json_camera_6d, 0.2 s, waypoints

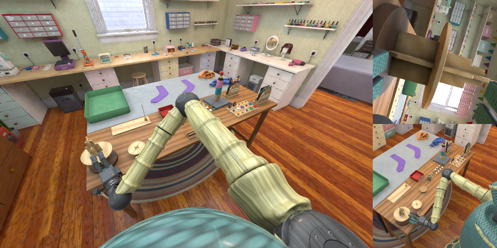R -428 191 644, -69 -49 54, 0 -74 -68, 112. Base. Camera 667, 0 -74 -67
{"arm": {"position": [-0.428, 0.191, 0.644], "rotation": [-0.727, 0.464, -0.506, -0.001, -0.737, -0.675], "gripper": 0.112}, "base": [0.000, 0.000, 0.000]}

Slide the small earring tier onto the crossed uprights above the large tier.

{"arm": {"position": [-0.406, 0.202, 0.629], "rotation": [-0.727, 0.466, -0.505, -0.004, -0.738, -0.675], "gripper": 0.112}, "base": [0.000, 0.000, 0.001]}
